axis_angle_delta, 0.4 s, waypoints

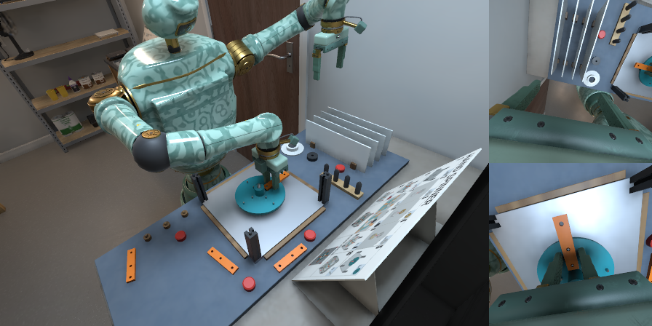R 456 46 877, 0 0 -100, 100 -1 0, 31. L 385 394 1108, 0 0 -100, 0 -100 0, 110. Base. Camera 893 -313 1452, -65 40 -65, 62 78 -13

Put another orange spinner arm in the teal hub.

right position: -0.1 -1.1 2.7; rotation: 0.05 0.01 -1.00 0.5
left position: 0.0 0.0 0.0
